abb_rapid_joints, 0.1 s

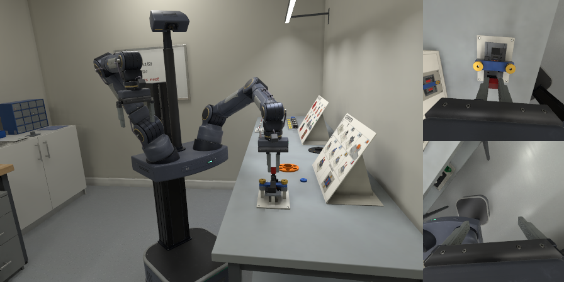R joints -4 -18 -8 106 -23 91 -4, 269 -344 328, 0 0 -100, 0 -100 0, 110. L joints -8 65 27 52 -44 79 -17, 613 32 116, 0 0 -100, -80 -61 0, 19. Torso joints 498. Base. Camera 1302 -805 511, -76 60 -25, 63 78 -6
T_ROB_R: MoveAbsJ [-4.2,-17.8,-8.4,105.6,-22.5,90.6,-4.5], vmax, fine, tool0;
T_ROB_R: g_MoveTo 110.0;
T_ROB_L: MoveAbsJ [-7.8,64.8,27.5,52.1,-44.3,79.2,-16.9], vmax, fine, tool0;
T_ROB_L: g_MoveTo 19.4;
Set_torso [498.2];
Set_base [0.0,0.0,0.0];

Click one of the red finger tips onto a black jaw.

T_ROB_R: MoveAbsJ [-4.2,-17.8,-8.4,105.5,-22.5,90.7,-4.4], vmax, fine, tool0;
T_ROB_L: MoveAbsJ [-7.5,65.2,27.3,52.5,-44.4,78.4,-16.8], vmax, fine, tool0;
T_ROB_L: g_MoveTo 0.5;
Set_base [0.0,0.1,0.0];
